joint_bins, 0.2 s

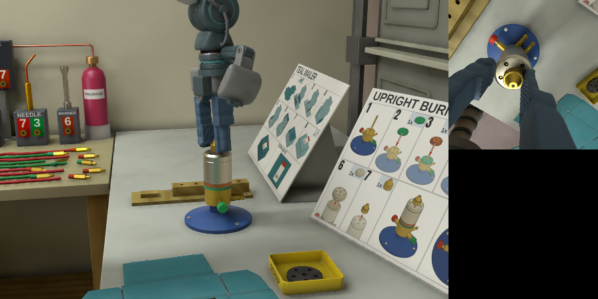R joints 12 45 88 -6 45 169, 636 -150 157, 0 -8 -100, 6 -99 8, 38. Torso joints 229. Base. Camera 98 -1012 427, 52 82 -26, 84 -54 -1

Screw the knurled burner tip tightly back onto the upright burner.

129 127 129 130 124 69 107 128 128 128 128
